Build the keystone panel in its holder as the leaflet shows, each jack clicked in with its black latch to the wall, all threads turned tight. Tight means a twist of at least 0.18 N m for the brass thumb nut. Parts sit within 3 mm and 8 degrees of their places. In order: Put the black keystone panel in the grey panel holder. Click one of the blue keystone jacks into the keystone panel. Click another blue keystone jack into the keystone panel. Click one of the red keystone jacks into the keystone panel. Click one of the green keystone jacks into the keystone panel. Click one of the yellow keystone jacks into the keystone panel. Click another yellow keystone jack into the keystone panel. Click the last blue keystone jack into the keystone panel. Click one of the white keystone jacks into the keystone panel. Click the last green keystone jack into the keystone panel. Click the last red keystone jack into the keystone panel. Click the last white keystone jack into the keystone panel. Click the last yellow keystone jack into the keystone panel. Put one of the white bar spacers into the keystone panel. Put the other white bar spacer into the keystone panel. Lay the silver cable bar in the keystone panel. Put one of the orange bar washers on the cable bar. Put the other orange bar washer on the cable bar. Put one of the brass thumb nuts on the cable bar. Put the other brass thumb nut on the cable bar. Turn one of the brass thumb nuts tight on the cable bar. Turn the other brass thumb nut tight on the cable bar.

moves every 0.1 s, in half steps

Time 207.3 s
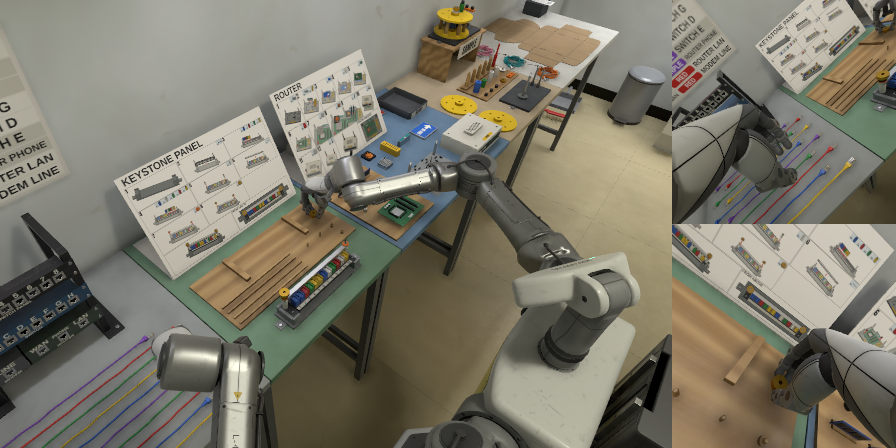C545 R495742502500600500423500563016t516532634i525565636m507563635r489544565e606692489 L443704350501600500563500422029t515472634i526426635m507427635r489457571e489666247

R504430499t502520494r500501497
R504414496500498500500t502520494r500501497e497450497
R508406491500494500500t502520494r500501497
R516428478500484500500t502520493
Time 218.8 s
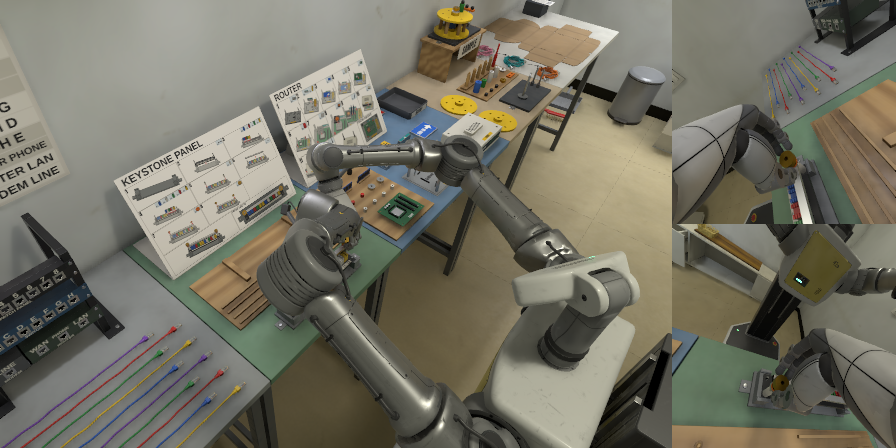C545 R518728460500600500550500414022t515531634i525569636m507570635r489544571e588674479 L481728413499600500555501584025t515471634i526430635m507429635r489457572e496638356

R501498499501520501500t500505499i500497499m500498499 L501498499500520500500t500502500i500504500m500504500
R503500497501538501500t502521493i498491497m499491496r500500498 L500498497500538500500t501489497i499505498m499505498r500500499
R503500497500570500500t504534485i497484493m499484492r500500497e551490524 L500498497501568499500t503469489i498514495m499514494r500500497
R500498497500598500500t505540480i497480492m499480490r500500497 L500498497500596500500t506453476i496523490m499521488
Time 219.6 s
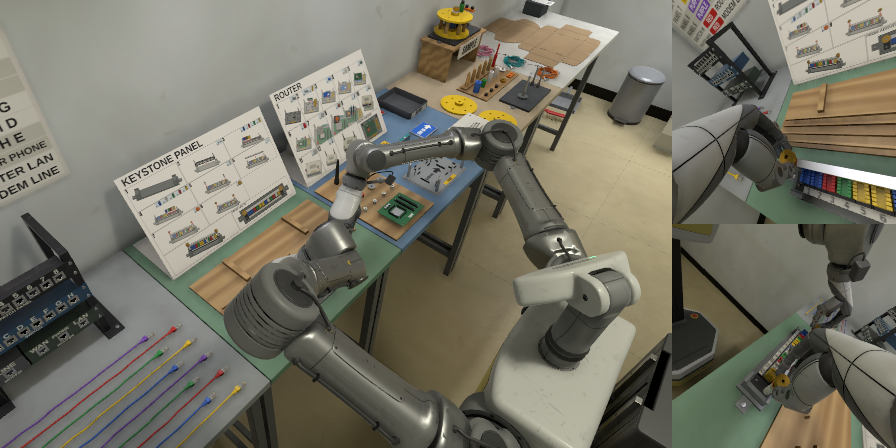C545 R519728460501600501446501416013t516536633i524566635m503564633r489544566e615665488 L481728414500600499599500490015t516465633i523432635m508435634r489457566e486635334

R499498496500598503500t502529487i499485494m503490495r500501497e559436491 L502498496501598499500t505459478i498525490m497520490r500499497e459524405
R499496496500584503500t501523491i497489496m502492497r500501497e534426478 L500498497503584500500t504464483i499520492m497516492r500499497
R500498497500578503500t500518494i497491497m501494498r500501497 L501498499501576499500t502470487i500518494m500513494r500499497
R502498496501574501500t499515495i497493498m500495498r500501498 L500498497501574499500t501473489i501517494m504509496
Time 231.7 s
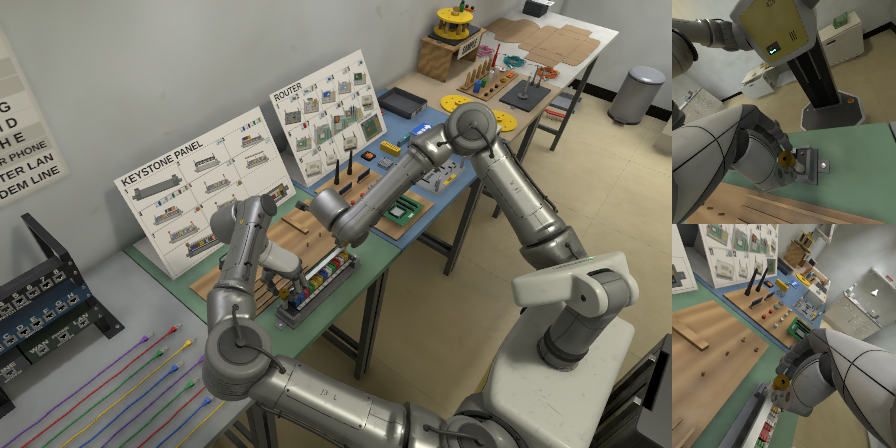C545 R518728460500600500549500587025t515530634i525571635m507571635r489547560e580636455 L481728414500600500400500505024t515470634i525431634m507429635r489454561e471669336

R503498500500396500500t500499500 L501498499501396501500
R503498497500388500500i500501500m500501500r500499502 L503496497500386500500e491464402
R504500499500388500500t500499501m500501501r500498505 L501496499501386499500m500501500
R506500500499388501500r500499506e594518567 L501496499503386500500i500499500m500499501r500502505e518430420
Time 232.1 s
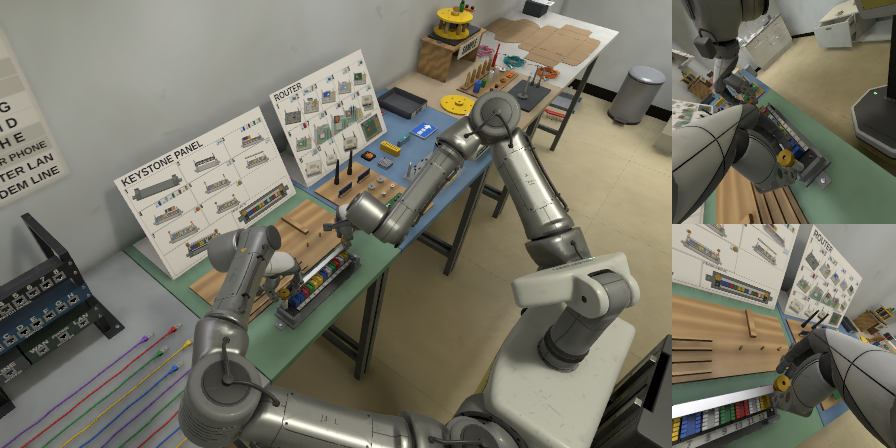C545 R518728459501600501472500596028t515529634i525573635m507573635r489545564e595634465 L481728413499600499427499432026t515471634i525430634m507428634r489454561e470660317

R506500500499396501500t500499500r500499506 L503498500504396502500i500498501
R506498500499412501500r500499505 L503498500504414502500r500501505
R504500502499426501500r500498504e564526537 L503498500503426500500e552400507
R501500501499436501500r500499503 L501498501503434500500i500499500r500501503
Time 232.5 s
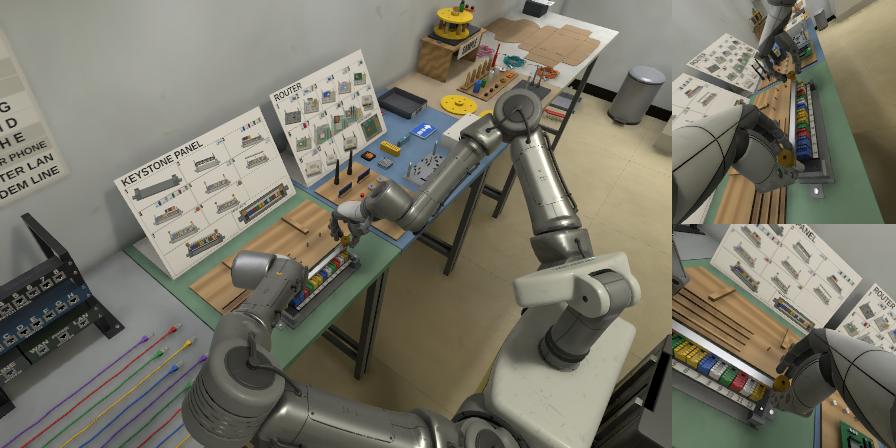C545 R518728459501600501421500562028t515528634i525573635m507573635r489544570e612638475 L480728414500600499480499402027t515471634i525428635m507427635r489456566e477641310

R501498501499450501500 L503496497501450501500r500501504e575392551
R503498503499462501500m500501500 L505496493500462500500i500499500e525464513
R501498501499468501500 L503498495500468500500i500499500m500499500r500500503e477528477
R497500497499468501500 L496502496501468501500
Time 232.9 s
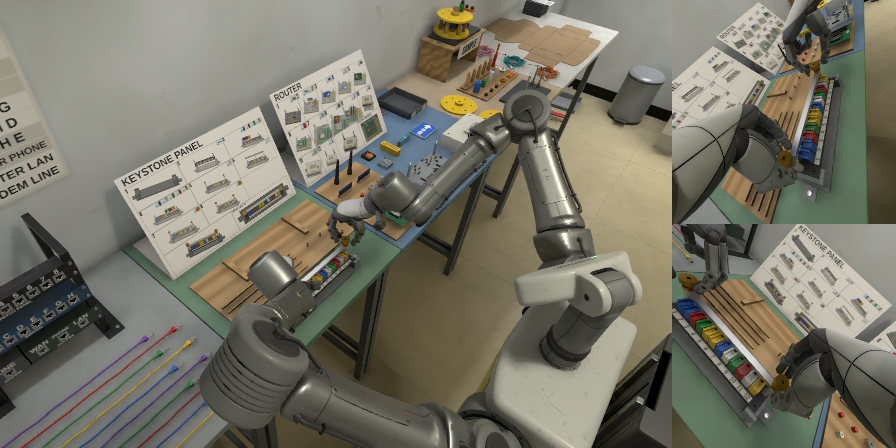C545 R518728460500600500407500537029t515528634i525573635m507573635r489544571e619640478 L481728413500600499508499400028t515471634i525427635m507427635r489457571e484631313

R499498499500470500500 L497500497501468501500e465552475
R503498500500470500500 L501498499501466501500
R504498499500466500500 L504498499503464500500e476540491
R504498499500458500500 L503496500503460500500
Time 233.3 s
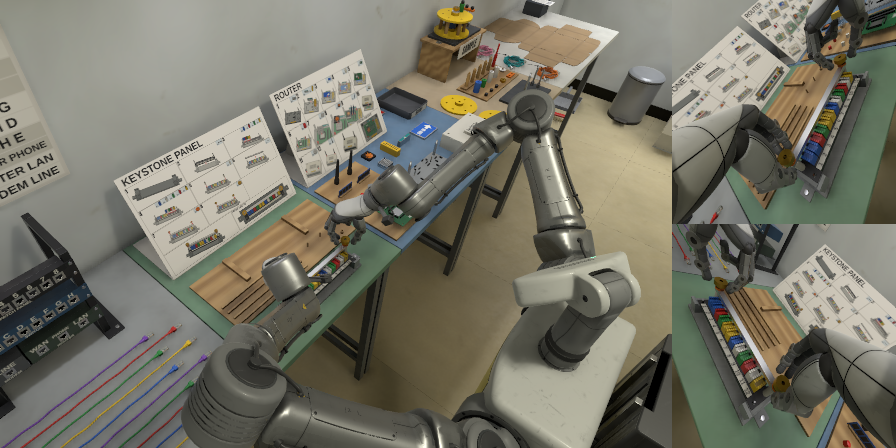C545 R519728459500600500401500513029t515528634i525573635m507574635r489544571e622640478 L481728413500600500533500406029t515472634i525427635m507427635r489457571e478640308

R501498499500454500500e489466478 L501498499500454500500
R500500500499452501500 L501498499500452500500
R499496501500452500500e477472477 L501498499500452500500
R500498500500450500500e495530518 L501500499500448500500
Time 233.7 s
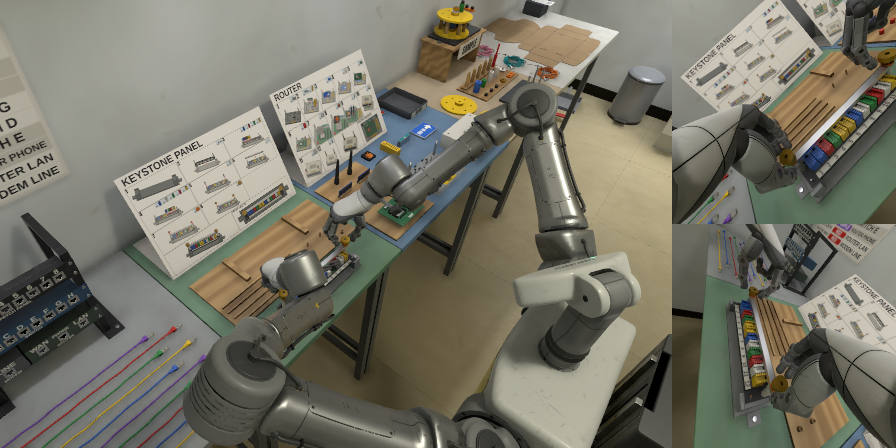C545 R518728460500600500402500479029t515528634i525573635m507574635r489544571e620634474 L481728413500600500564500423029t515472634i525427635m507427635r489457571e477641312

R503500497501444499500 L503500500500444500500
R506502500500440500500 L503500503499440501500
R504500499500434500500 L501498501499436501500
R503498497499418499500 L501498499500418500500e532478584
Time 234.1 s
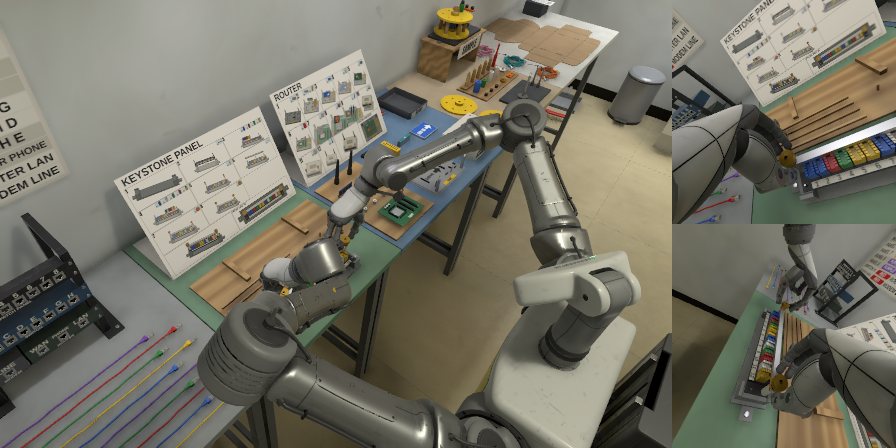C545 R518728460499600501421500438029t515528634i525573635m507574635r489544571e621650483 L481728414500600501591500459029t515472634i525427635m507427635r489457571e480639323

R503498495500398497500 L502498496500400500500
R503498495499388499500 L501498499499390501500e550484611
R503500497499386499500 L501498499497388500500
R501500499500386497500e390550475 L501498499497388500500e555496601
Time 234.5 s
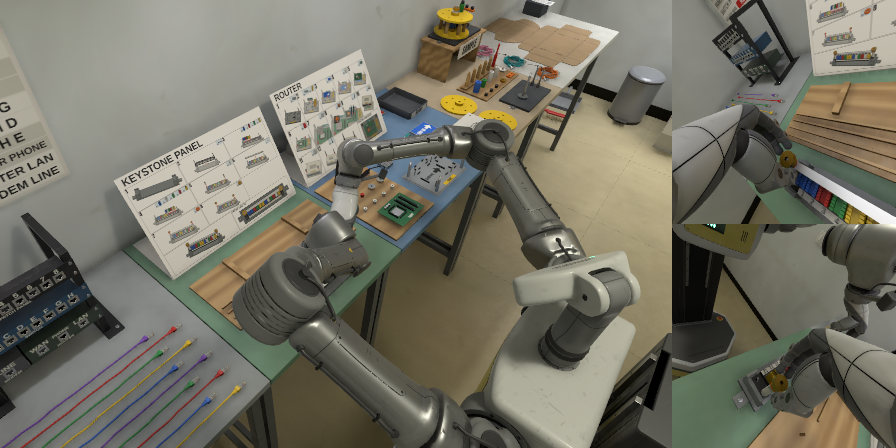C545 R518728460498600500489499401029t515528634i525573635m507574635r489544571e606666486 L480728414500600501593500536029t515472634i525427635m507427635r489457571e489635342

R500500497502390496500 L503498497497390500500
R502498496503404497500e405520461 L503496497499406501500
R502498496503424497500e429508464 L503500497500426500500
R503498497503456497500 L503498497499458499500
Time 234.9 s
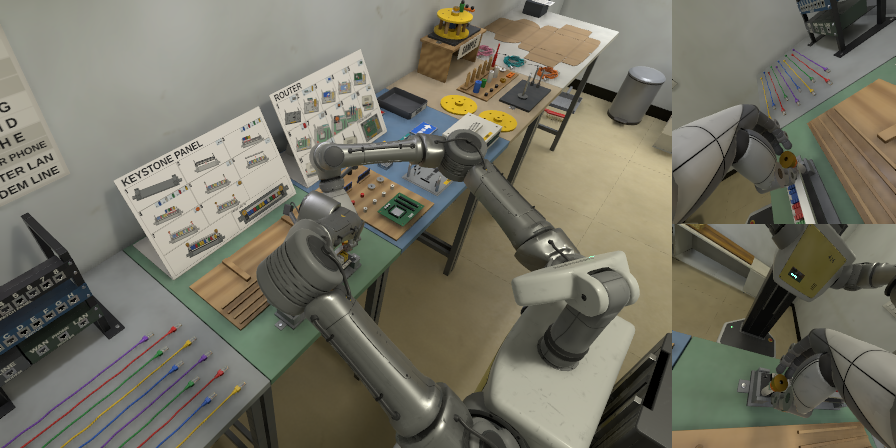C545 R518728459499600499549500413029t515528634i525573635m507574635r489544571e589670479 L481728414499600501555500583029t515472634i525427635m507427635r489457571e496637356

L503498497499484499500
hold
hold
Rt500501500i500499500m500499500 L500498500500502500500t500499500i500501500m500502500
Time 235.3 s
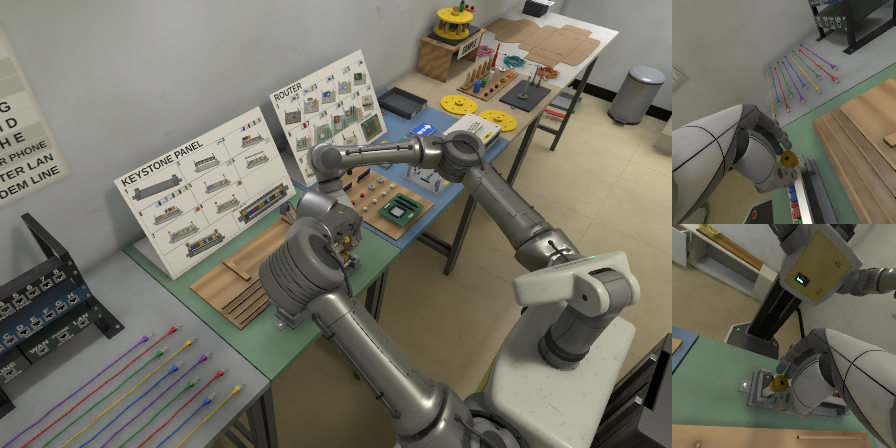C545 R519728460500600500552500414029t515528634i525573635m507574635r489544571e588670478 L481728414500600500553500585029t515472634i525427635m507427635r489457571e496638357

R501498501501502499500t501504500i500496500m500496500e496498496 L500498500500504500500t501496500i500505500m500505500
R503498500500504500500i500496500e497496497 L501498499500506500500
R501498499500508500500t501504500i500496500m500496500 L500498497500508500500t501496500i500505500m500505500
R503498497500520500500t500503500i500496500m500496500 L500498497500520500500t500499500i500500499m500500499
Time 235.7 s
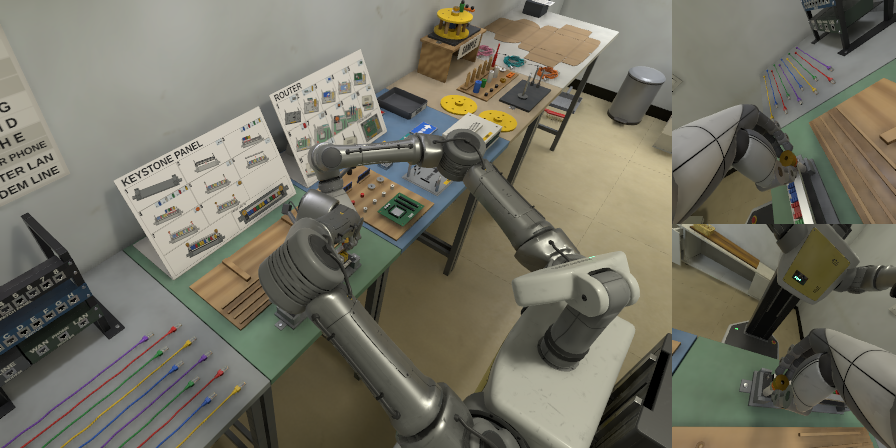C545 R519728460500600500548500412021t515531634i525568635m507569635r489544571e588669478 L481728414500600500557500582021t515469634i526432635m507432635r489457571e496637357

R503498497500538500500t500501500i500499500m499500500 L500498497500538500500t500494498i500502499m500502499r500500498
R503498497500570500500t500506498i500498499m500498499r500500498e551490524 L502498496500568500500t501491498i499503499m500502499r500500497e486486467
R500498497500596500500t501511496i499496498m500495497r500500497 L502498496501596501500t500492498r500500497
R500498497501612501500t501514496i499494498m500493497r500500497e593472530 L502498496503610500500t500492498i499504499m500503499r500500497
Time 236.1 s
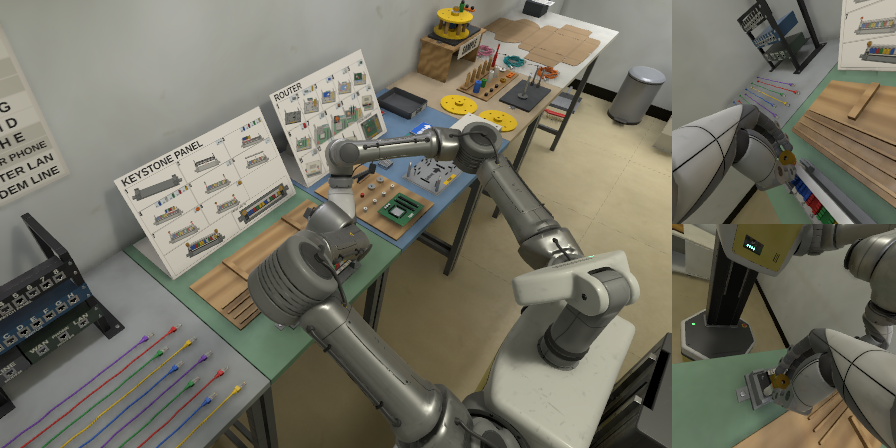C545 R519728460501600500495500400018t516534633i526567635m507569635r489544569e599666483 L481728414499600500591501540019t516467634i525432635m506432635r489457568e494634349

R500498497501614501500t501514496i499493498m499492497r500500497e598458520 L502500496501614499500t500490497i499505498m500504498r500500497
R500496497500614503500t501514496r500500497 L502500496500614500500t500489497i499506498m500505498r500500497e452508404
R500496497500612503500t501515496i499492498m500492497r500500497 L502498496500612500500t500487496i499507498m500506498r500500497
R501496499500596503500t501515496i498492498r500500497e551424479 L502498496501596499500t500486496i499508498r500499497
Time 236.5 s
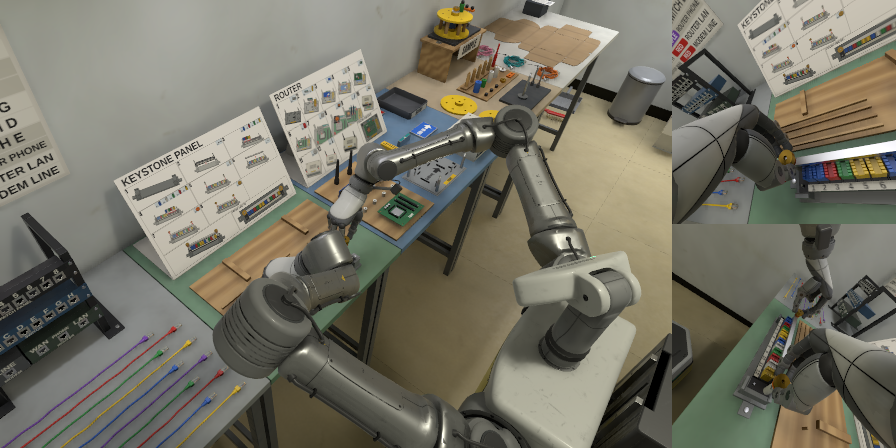C545 R519728460501600501424501435017t516535633i526567635m506568634r489544565e617655485 L481728414499600499593501463017t516466633i525432635m506433635r489456564e484635330

R500496497500580503500t500515496r500501497 L500498497501580499500t500486496m500507497r500499497e467524420
R499498499500570503500t501515495r500501497 L500498497501572499500t500485496i499509498m500508497r500499497
R499498499500560503500t501515495 L500498497501562499500t500486496r500499498
R501496499501550501500t501515495m500493498r500501498e476424446 L500498497501552499500t500486496e487516458
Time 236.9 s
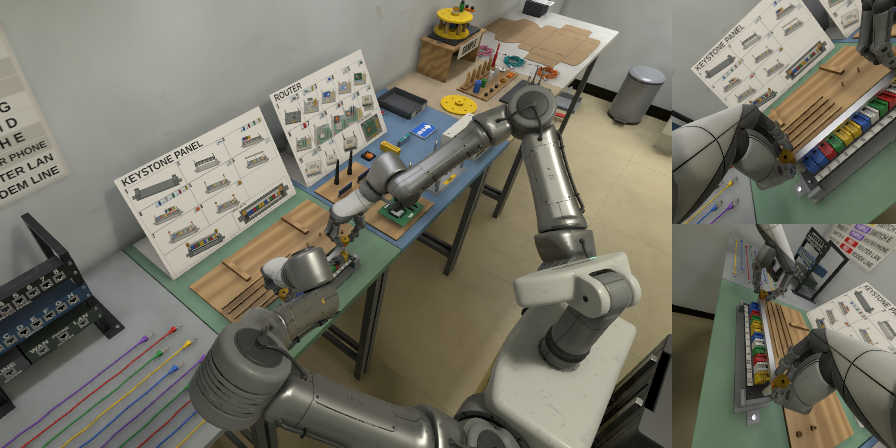C545 R518728460501600500403500477017t516534634i526566635m507567634r489545562e619636475 L481728414499600499565500424017t516465634i526432635m507433635r489455561e479639316

R503498497501544501500t501516495e495476483 L501500499501546499500t500486496r500498499
R503498497500544500500t500515495r500501499e516530524 L501500499501544499500t500486496
R501498499500544503500t500515495r499501499e519554539 L501498499501542499500t500485495
R500498500500544503500t500515495e511554536 L501498499500542500500t500485495
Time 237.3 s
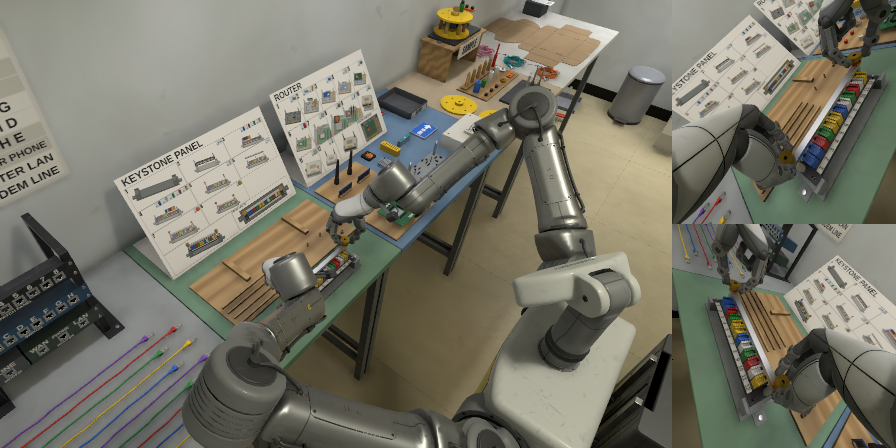C545 R519728460500600500400500508017t516534634i526567635m507567635r489546560e621637476 L481728414499600500538500407017t516466634i526433635m507433635r489453560e478641310

R500496500500542503500t500515495 L501500499500542500500t500485495
R500496500500542500500t500516495 L501500499499542499500t500485495e515474511
R500496500500542500500t500516495 L501500499499542499500t500485495e527458524
R500498500500542500500t500516495 L501500499500542500500t500485495
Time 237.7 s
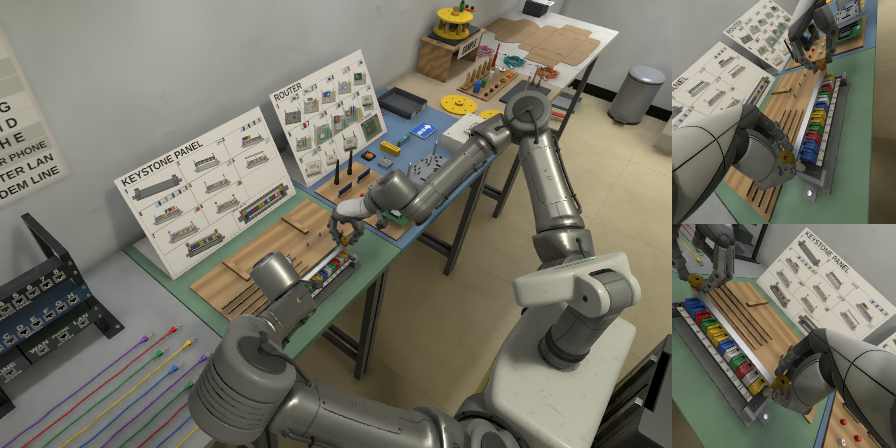C545 R519728460500600500407500538017t516534634i526566635m507567635r488546560e620642479 L481728414500600500508500400017t516466634i526433635m507433634r489453560e481635310

R501498499500544500500t500516495 L499498499500542500500t500485495e520474528
R501498499500548500500t500516495 L500500500500546500500t500485495
R500498500501552499500t500513497i499494498m500495498 L503500497499552501500t500486496
R499498499501556499500t500512496 L503500495500556500500t500485495
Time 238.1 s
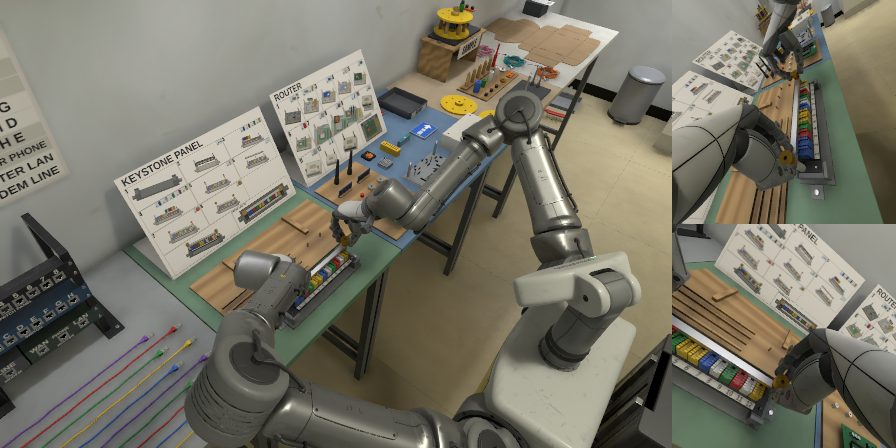C545 R518728460500600500426500568017t516533634i526566635m507567635r488546560e614641477 L481728414499600500474500404017t516466634i526433635m507433634r489453560e478639311

R500498497501560499500t500514496i499493498 L503500495500562500500t500485495
R501498499500580500500t500516495m500493497 L503500497497582500500t500485495
R500498500500600500500t500516495e406478445 L503498497497602500500t500485495
R500498500501610499500t500516495 L500498497499612499500t500485495
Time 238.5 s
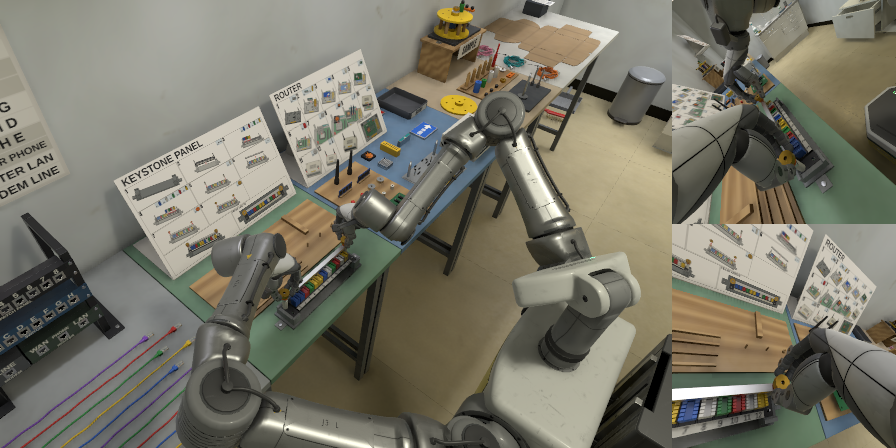C545 R518728460499600499479500598017t516533634i526565635m507567635r488546560e600637470 L481728414499600500422499437017t516466633i526433635m507433635r489453560e470659313

R501496499501614499500t500517495e402490434 L500500497499614499500t500485495e495566600
R501498499500614497500t500517495e406496433 L503500497497614500500t500485496
R503498500500610497500t500517495e416502438 L503498497499612501500t500485496
R501496499501592499500t500517495 L501498499499592501500t500485496
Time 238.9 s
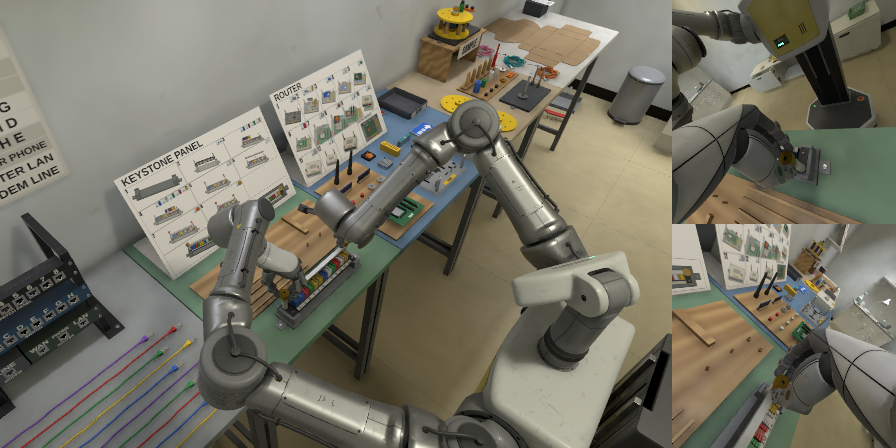C545 R518728460499600500555500583017t516533634i526566635m507567635r488546560e582635457 L481728414500600501401500512017t516466634i526434635m506433635r489453560e470669333

R503496497500568500500t500517495 L501498499497566503500t500485495e523506571
R503498497499536499500t500517495 L503498497497536503500t500485495
Rt500516494 Lt500485495
R501498499500502500500t500513496i498495498m499495498 Lt500485495
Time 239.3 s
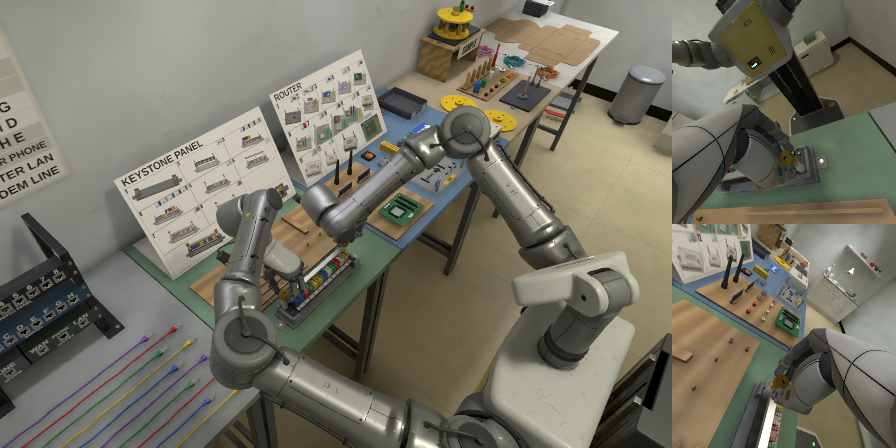C545 R518728460500600500573500569017t516534634i526566635m507567635r488546560e577637454 L481728414500600500406500534017t516466634i526434635m506434634r489453560e473670342

Rt499510497i498496498m500496498 Lt500485495
Rt499510497 Lt500485495
Rt499510497 Lt499485495
Rt499510497 Lt499485495
R503496500t499511497 L501498499500500500500t499485495
R504496502t499511497 Lt499485495
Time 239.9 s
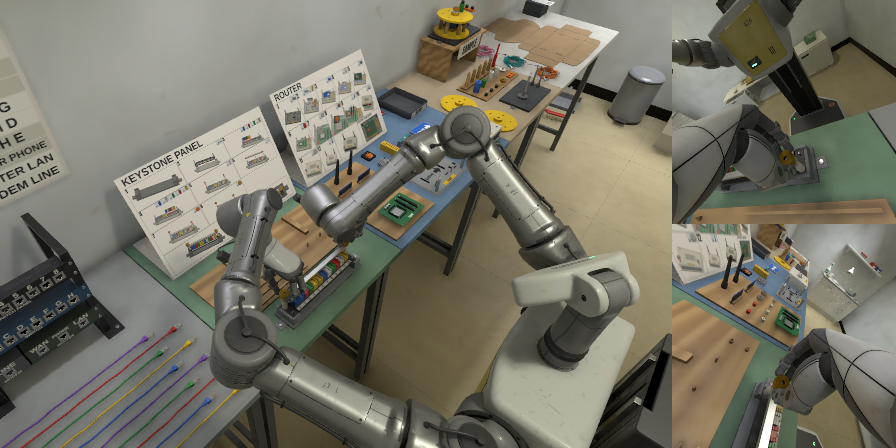C545 R518728460500600500573500568018t516533634i525566635m507568635r488546560e577637454 L481728414500600500406500534017t516466633i526434635m506434634r489453560e473670342

Rt499511497 Lt499485496
Rt499513496 Lt499485496
Rt500515495i499494498m500495498 Lt499485496
Rt500517495i499493498m500494498 Lt499485495
Rt500508498i500497499m500497499 Lt499492498i499504499m500503499
R503498500500498500500t500499500i500501500m500501500 L503498497500498500500t500500499i500501500m500501500
R503498500500496500500 L503498497500496500500t500501500i500499500m500499500
